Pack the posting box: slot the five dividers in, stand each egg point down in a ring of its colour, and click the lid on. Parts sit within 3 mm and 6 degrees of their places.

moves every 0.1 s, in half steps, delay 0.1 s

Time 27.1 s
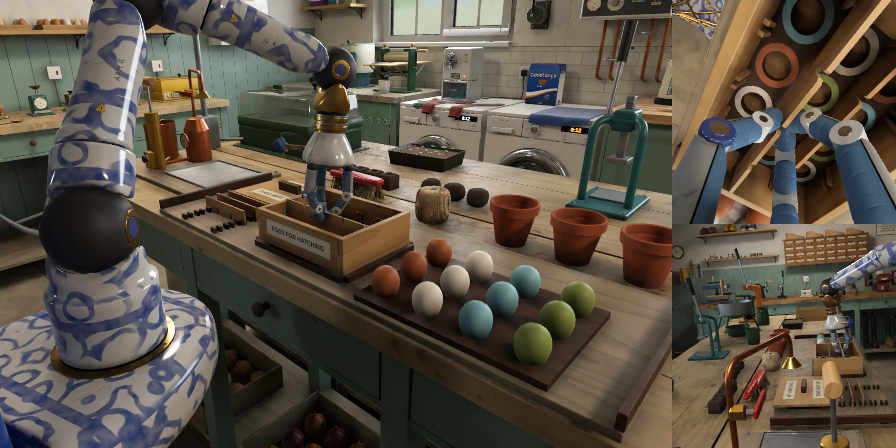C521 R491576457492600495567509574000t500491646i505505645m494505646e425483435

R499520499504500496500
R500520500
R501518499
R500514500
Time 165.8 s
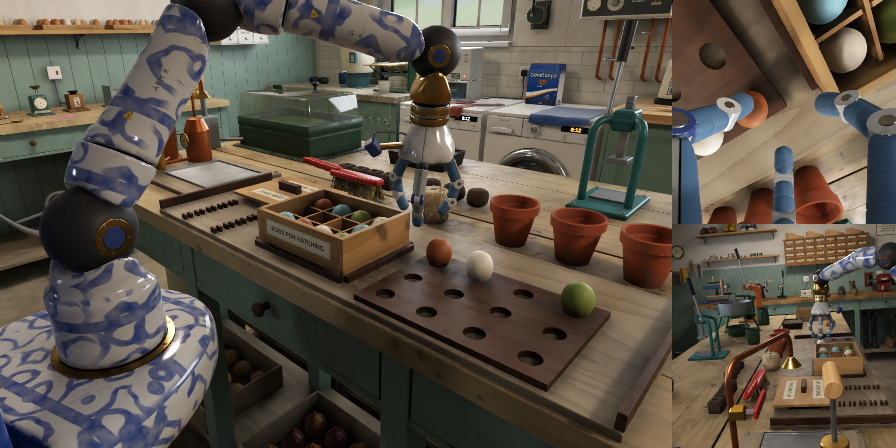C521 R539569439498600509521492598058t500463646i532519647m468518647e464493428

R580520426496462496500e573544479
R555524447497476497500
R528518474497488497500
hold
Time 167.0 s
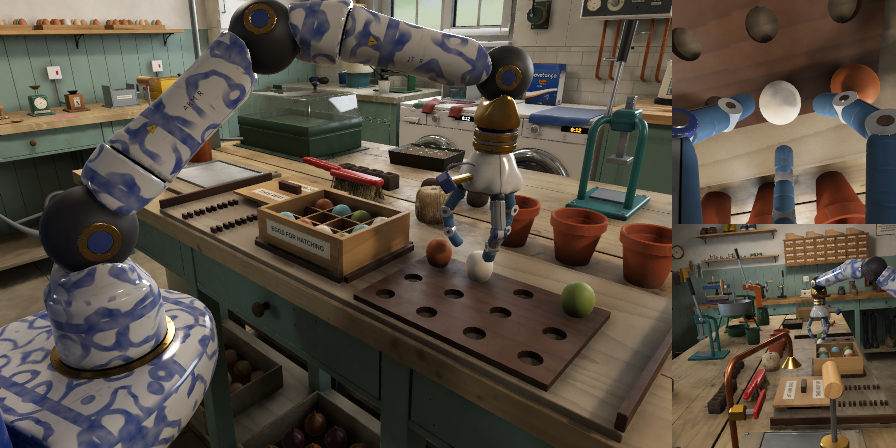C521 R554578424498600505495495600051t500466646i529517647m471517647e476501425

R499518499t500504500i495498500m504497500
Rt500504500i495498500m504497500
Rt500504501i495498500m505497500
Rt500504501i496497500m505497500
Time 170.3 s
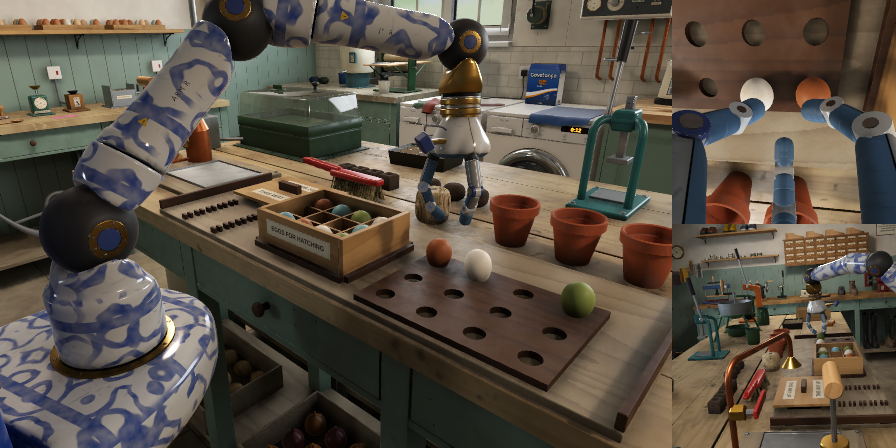C521 R549567431501597477475522594043t500470647i525514647m475515647e468500434

R531514490477498496500i502501500
hold
hold
R499500499
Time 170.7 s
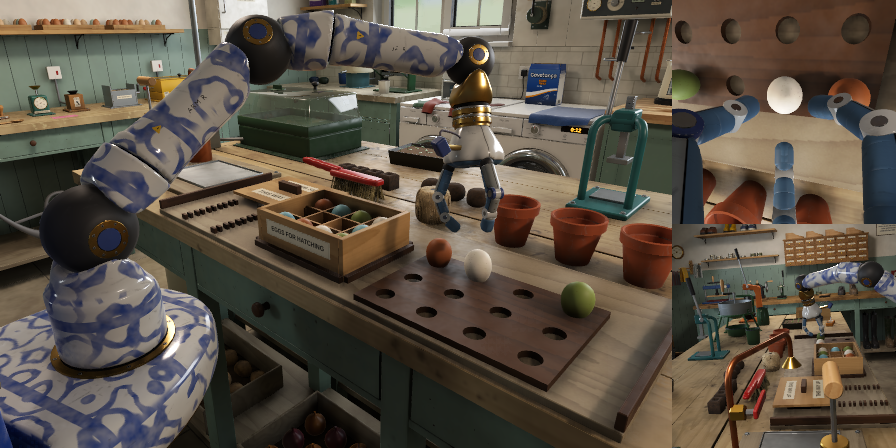C521 R553569429503594467475532591047t500469647i527515647m473516647e471505437

R500500500499500499500
hold
hold
R501524493
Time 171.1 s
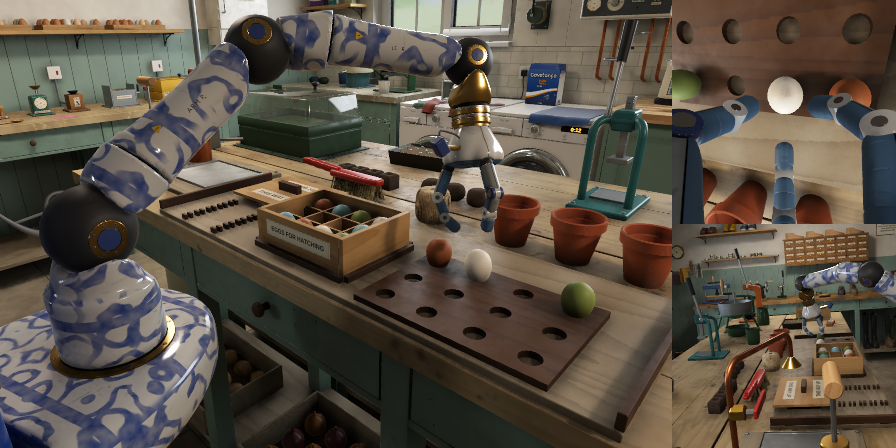C521 R553569429504594467475533591047t500469647i527515647m473516647e471505437

R502546489
R504550487
R502540489
R501530490
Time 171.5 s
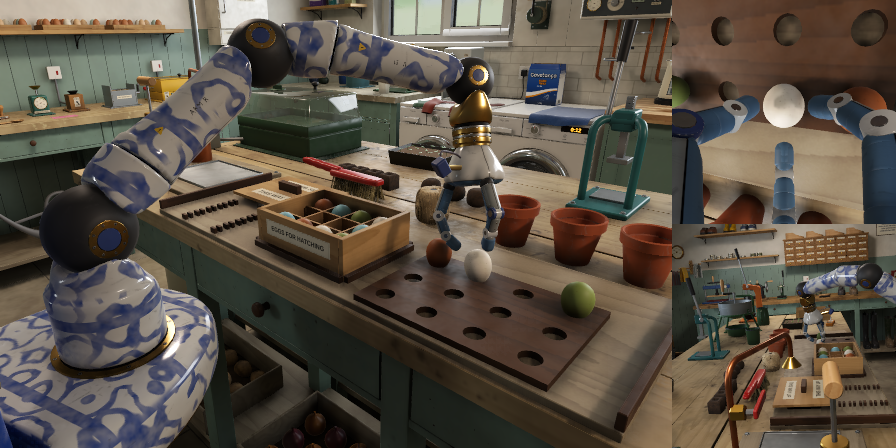C521 R553578427504594467475533591047t500469647i527515647m473516647e472506438

R501524490
R500514494
hold
hold
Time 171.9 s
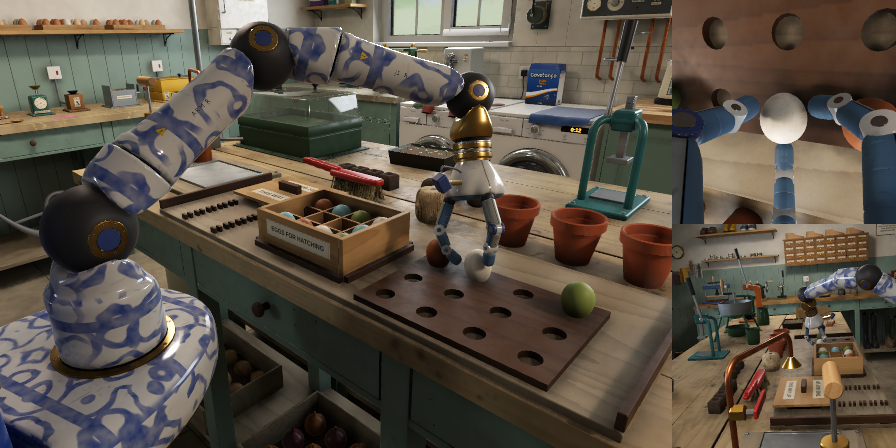C521 R553582426504594467475533591047t500469647i527515647m473516647e472507438

hold
Rt500503500i497499500m502498500
Rt500505500i495498500m504497500
Rt500505500i495498500m504497500
Rt500505500i496497500m505498500
Rt500505500i496497500m505498500
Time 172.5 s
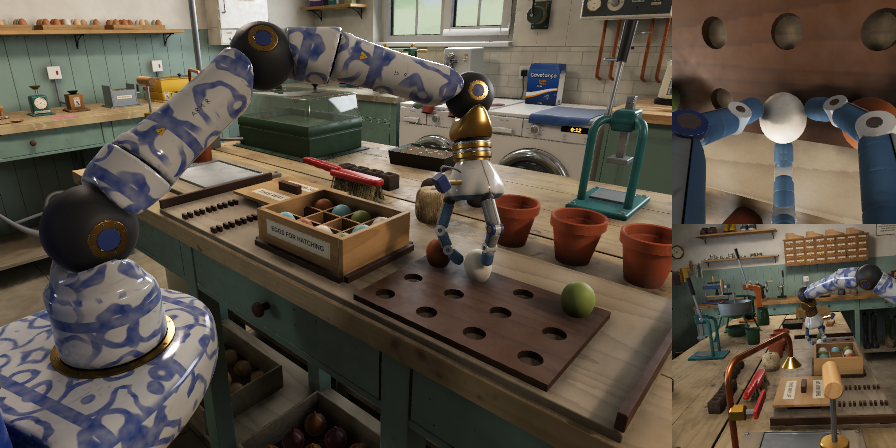C521 R553582426504594467475533591038t500473647i523514647m476513647e472507438

Rt500499500i496497500m501500500
Rt500502499i498499499m502498499
Rt500506498i494497497m507496497
Rt500508498i493496497m508495497
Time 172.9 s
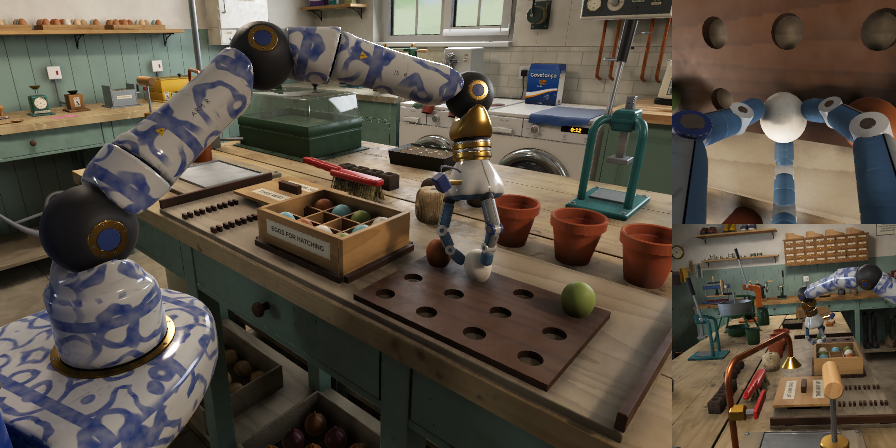C521 R553582426504594467475533591035t500474647i521512647m477513647e472507438

hold
Rt500506498
R500500500
hold
R500498500e497504506
R500484500
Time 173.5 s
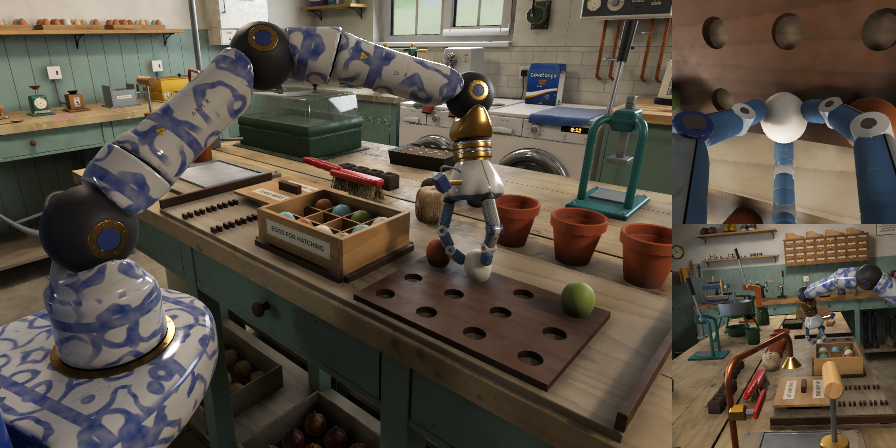C521 R553582426504594467475533591033t500475647i521512647m478513647e472507438

R500470500
R500464500
R500466500
R500478500
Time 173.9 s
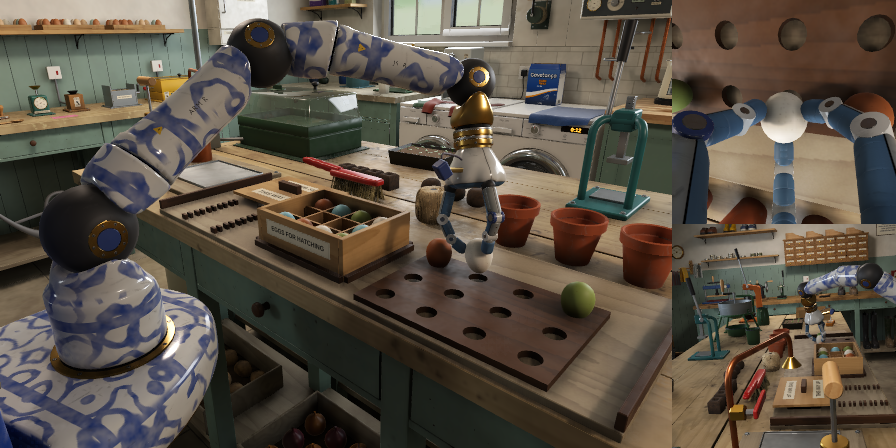C521 R553575426504594467475533591033t500475647i521512647m478513647e472505437

Rt500507497i492495496m509495496
Rt500508497i491494496m510495496
Rm510494496
hold
hold
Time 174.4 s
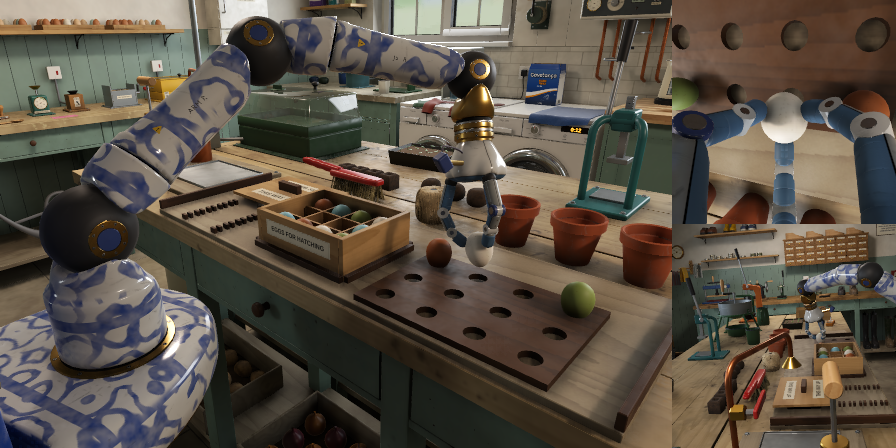C521 R553574426504594467475533591033t500476647i521512646m479513647e472505437

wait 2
R499500499
hold
R500500500
hold
R500498497507500501500
R498494490521500503500
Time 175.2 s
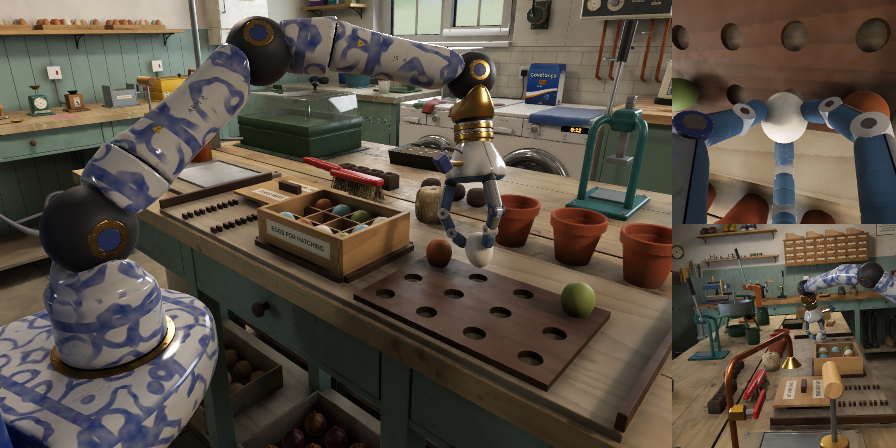C521 R553574426504594467475533591033t500476647i521512646m479513647e472505436

R499492483536500505500
R499492477546500506500
R499498480543500506500
R499506489529500504500
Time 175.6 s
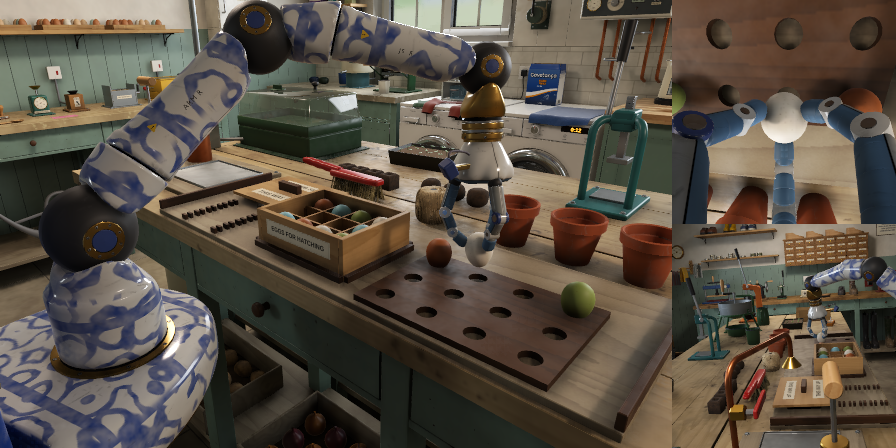C521 R553573423500600492474507596033t500476647i521512646m479513647e474498425

R498518496
R499524499t500506498i492495497m508495497
R500526500t500505498i493496497m507496497
R500526500
